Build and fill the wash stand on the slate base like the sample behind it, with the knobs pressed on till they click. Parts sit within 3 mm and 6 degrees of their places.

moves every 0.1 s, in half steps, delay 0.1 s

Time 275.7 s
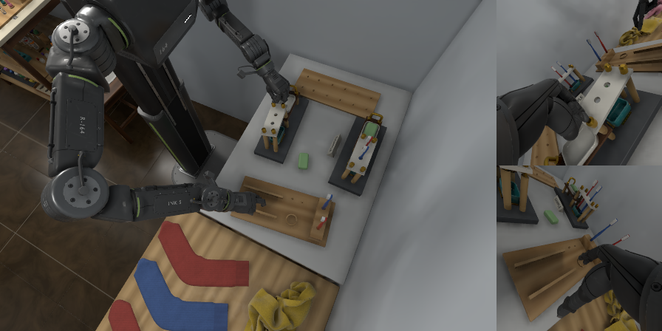C566 R484713313500600500599500513081t513489603i520589604m505589605r492534556l482533550e413616293 L512706403512597478431524568000t517463567i518477593m505463562r491466556l481468550e455673494

L503514506i496485510
L503512504
L503512504i497485509
L503510504i496484509
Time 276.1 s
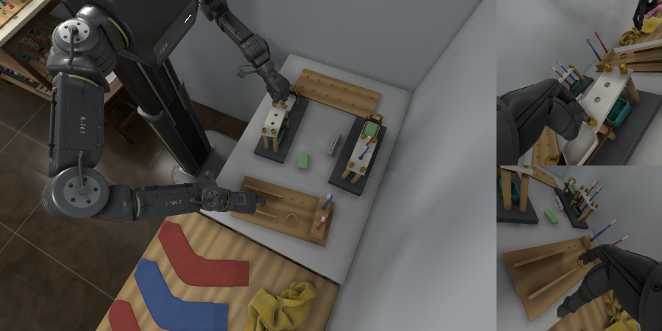C566 R484713313500600500599500513081t513489603i520589604m505589605r492534556l482533550e413616293 L512706403512597478431524568000t517463567i518475595m505463562r491466556l481468550e454673494

L503508504i496484509
L503508504i496484509
L503508504i497486507
L503508506
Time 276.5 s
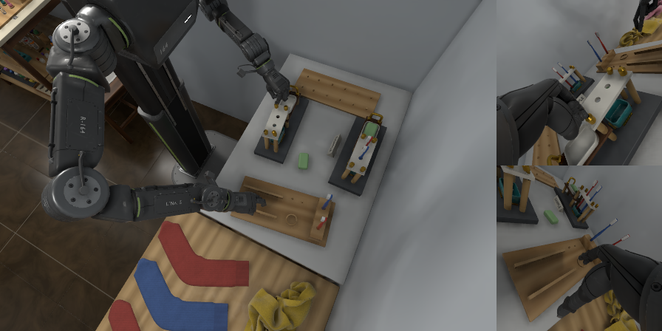C566 R484713313500600500599500513081t513489603i520589604m505589605r492534556l482533550e413616293 L513705403512597478431524568000t517463568i516466602m505463562r491466556l481468550e455673494

L501508504
L501506504i499494502
L500504502
L500500502i500501500
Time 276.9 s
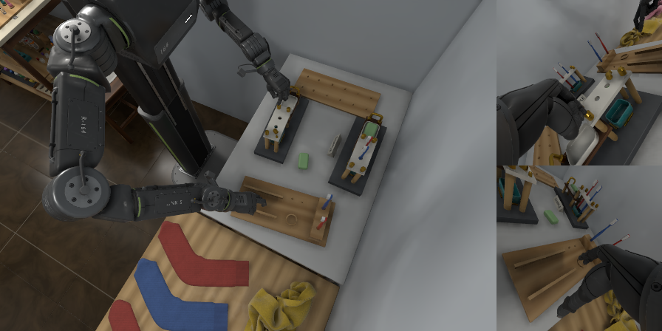C566 R484714313500600500599500513081t513489603i520589604m505589605r492534556l482533550e413616293 L513704403513597478431525568000t517463568i514459604m505463562r491466556l481468550e455673494

L500498502i500503499
L500494502i501504499
L498490502i500501500
L498486502i500501500
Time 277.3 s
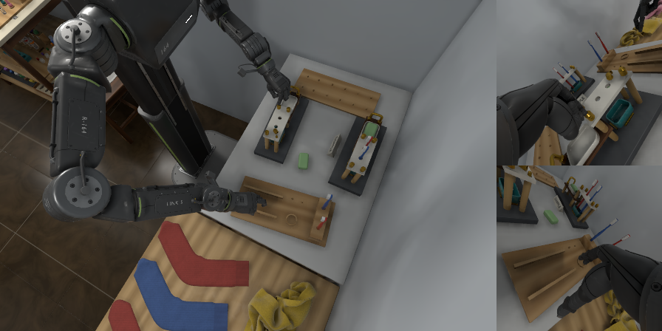C566 R485714313500600500599500513081t513489603i520589604m505589605r492534556l482533550e413616293 L513704403512597478431524568000t517463568i515462604m505463562r491466556l481468550e455673494

L496484503i500499501
L498486502
L498488502
Li500499500
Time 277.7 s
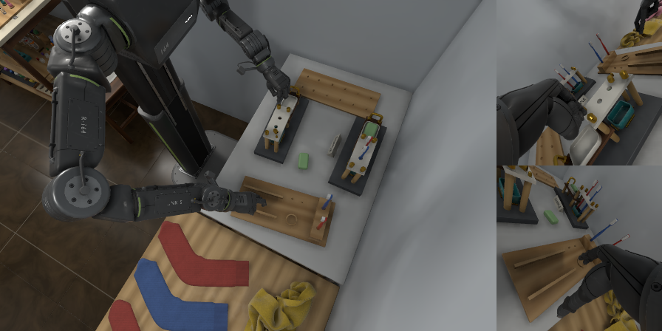C566 R484714313500600500599500513081t513489603i520589604m505589605r492534556l482533550e413616293 L513701403513597478431524568000t517463568i515461604m505463562r491466556l481468550e455673494

hold
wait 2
Ri499500500m500495500 Li499499501
Ri497500500m499475496
Ri494500500m499455479
